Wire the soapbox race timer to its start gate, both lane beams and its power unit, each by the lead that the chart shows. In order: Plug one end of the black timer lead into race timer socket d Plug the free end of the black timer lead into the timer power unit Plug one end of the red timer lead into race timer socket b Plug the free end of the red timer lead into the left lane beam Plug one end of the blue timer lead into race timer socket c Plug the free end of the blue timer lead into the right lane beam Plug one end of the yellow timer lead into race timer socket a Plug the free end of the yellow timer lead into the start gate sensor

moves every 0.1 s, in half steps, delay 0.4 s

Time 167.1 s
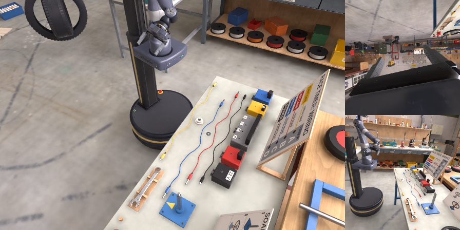C548 R457688539440549436579522443110e460610637

hold
B501498500
B505492500
B509483500
B514475500
B518467500
B522460500
B525454499
B528448499
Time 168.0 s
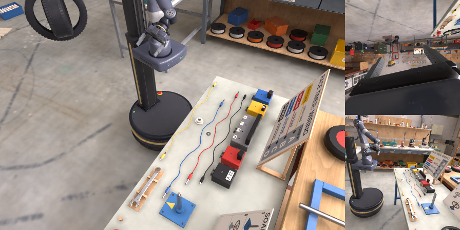C548 R456688533440549436579522443110e459610633

B529445500
B532442500
B533440499
B533440499
B533440500
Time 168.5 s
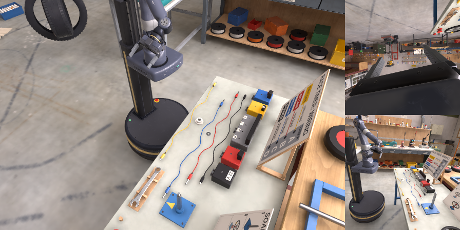C548 R448688507440549436579522443110e452610609

B532442500
B530444499
B527449499
B525454500
B522460500
